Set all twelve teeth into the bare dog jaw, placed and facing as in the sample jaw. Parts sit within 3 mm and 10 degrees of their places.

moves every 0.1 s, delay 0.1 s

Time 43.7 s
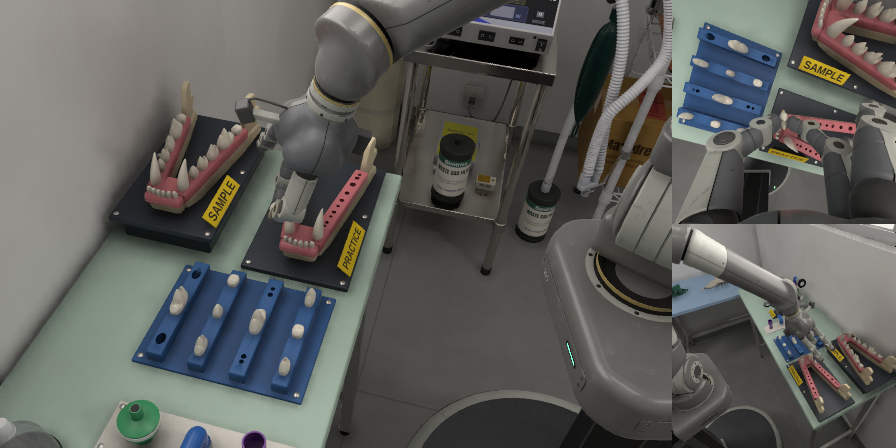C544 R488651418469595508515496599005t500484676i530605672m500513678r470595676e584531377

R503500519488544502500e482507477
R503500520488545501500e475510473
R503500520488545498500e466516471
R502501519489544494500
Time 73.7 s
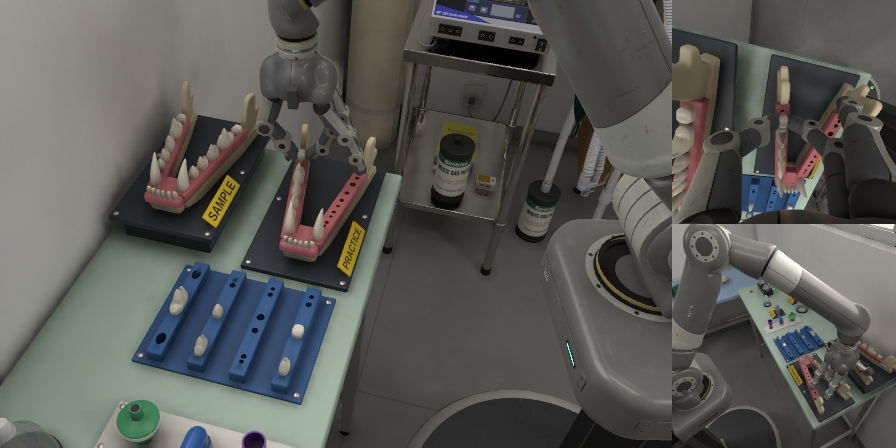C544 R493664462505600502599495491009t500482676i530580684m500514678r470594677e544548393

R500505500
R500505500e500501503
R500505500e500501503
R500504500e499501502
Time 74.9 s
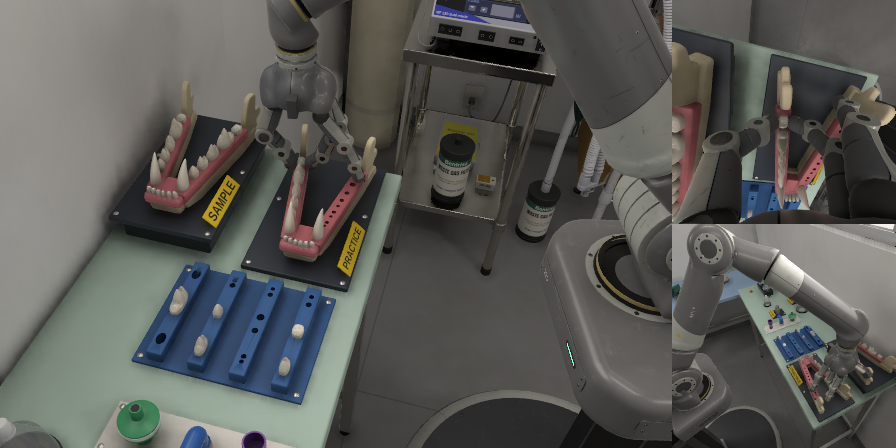C544 R493668462505600502599495491013t500479675i530578685m500516678r470594677e543549394

Rt500496499i500503499m500503499
Rt500496500i500503499
Rt500498501m500504500
Rt500499501i500503499m500504501
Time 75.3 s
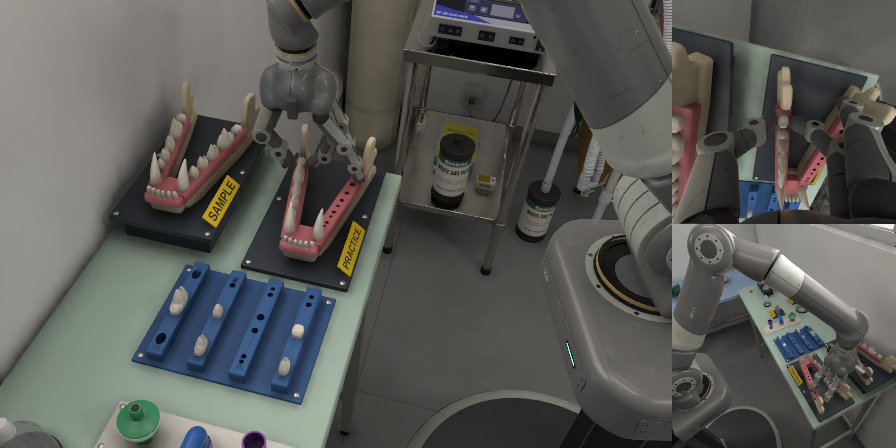C544 R493668462505600502599495491020t500476675i530581684m500519677r470594677e543549394

hold
Ri500503499
Ri500503499
hold
Ri500503499
Ri500503499
Ri500503499
R500498500i500503499
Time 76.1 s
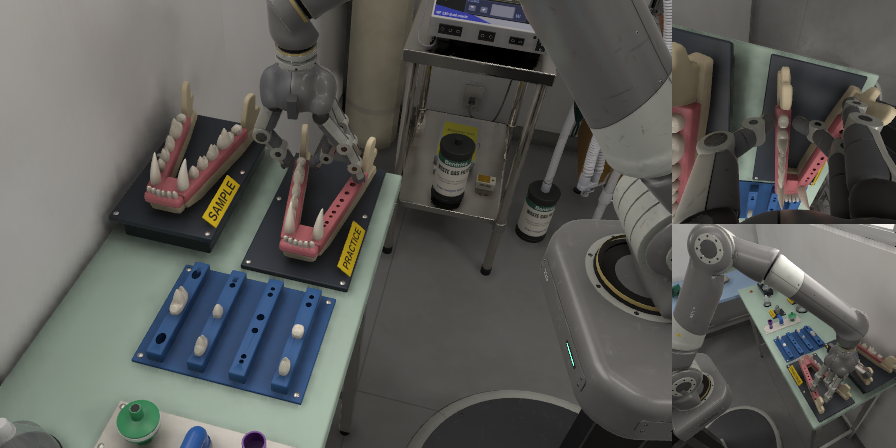C544 R493668462505600502599495491023t500475676i530588681m500522678r470594677e543549394

R500494500
R500486500i500503499
R500478499
R500475498502498502500
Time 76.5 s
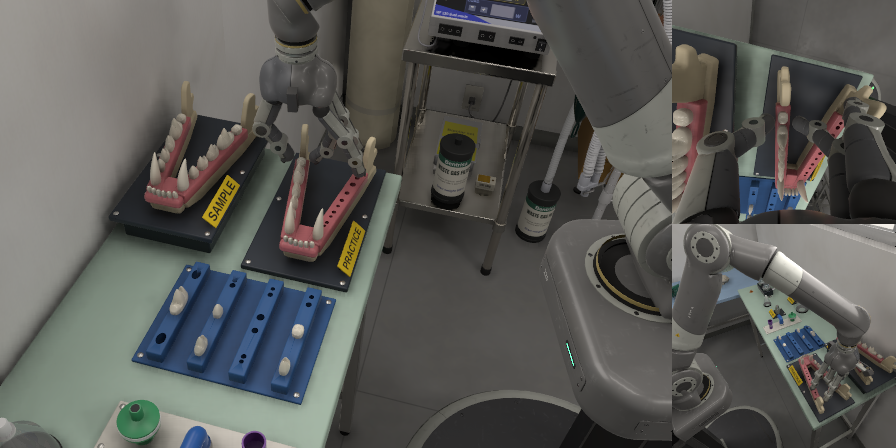C544 R493662461505600502599495491023t500475676i530590680m500522678r470594677e546547394

R499476495504495505500i500503499
R497483487506486508500
R495491479508476511500i500503499
R491497471510466512500
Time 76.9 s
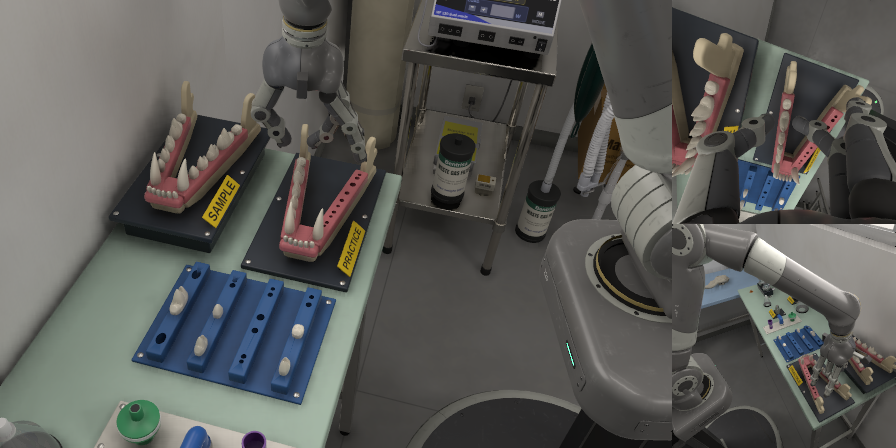C544 R491655456491599510599507512023t500475676i530592679m500522678r470594677e560538390

R489500465512459510500
R488500461513456507500i500503499
R487500460512455503500
R486500461512455500500i500503499
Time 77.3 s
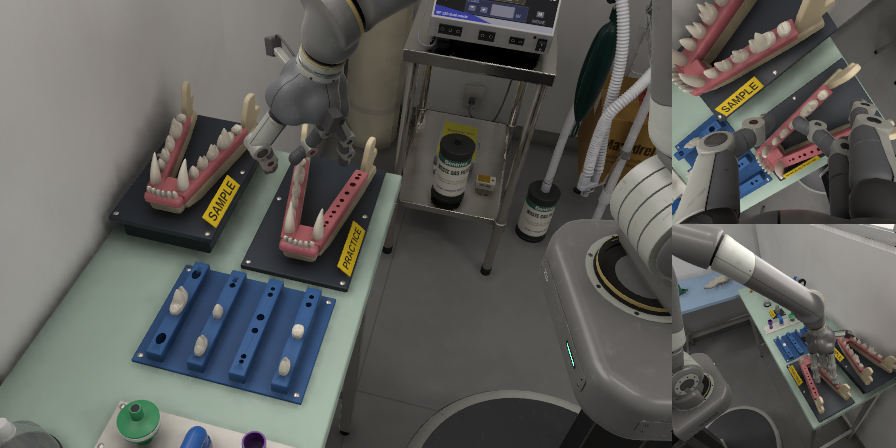C544 R486655440471595515569509572023t500475676i530596677m500522678r470594677e575532389

R485500462511455497500i500503499
R486500461511456496500
R486500462512456497500i500503499
R486500461512455498500i500503499
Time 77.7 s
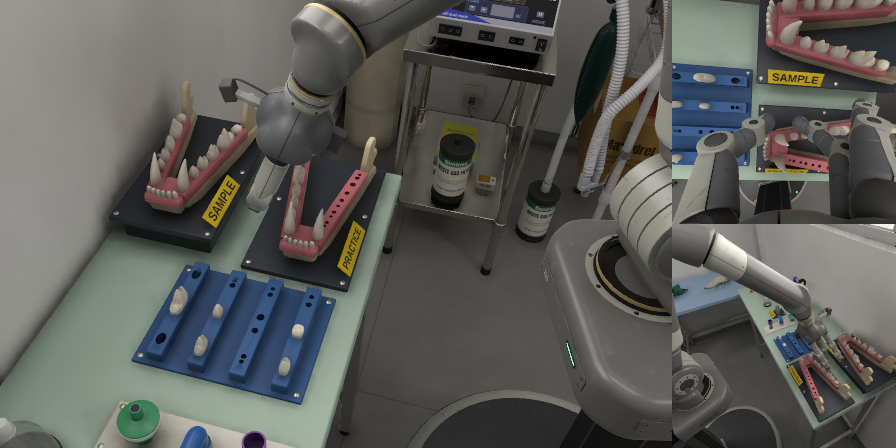C544 R479655423466593511507490599023t500475676i530598676m500522678r470594677e578532388

R486500461512456498500
R485500462512456496500
R485501462512456493500i500502498
R485505462510456489500
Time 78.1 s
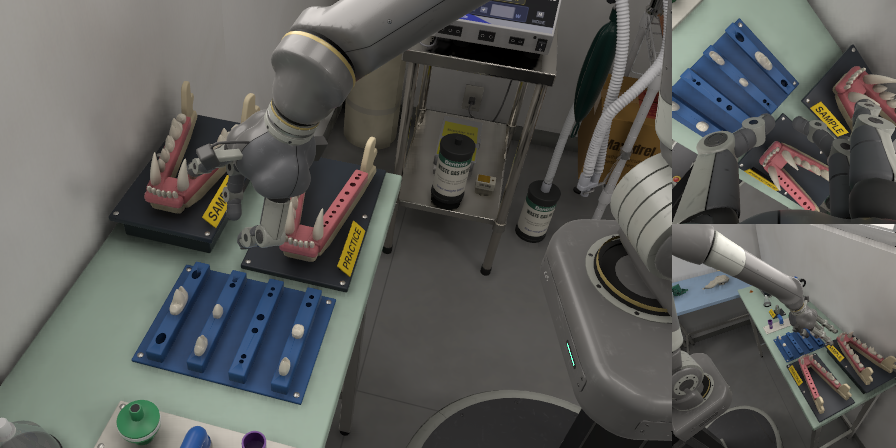C544 R473655405467594506442475578023t500475676i530600675m500522678r470594677e575532387

R485512464508458486500i500503498
R486523470505464485500i500503498
R489531477503472485500i500503499
R493533486501483488500
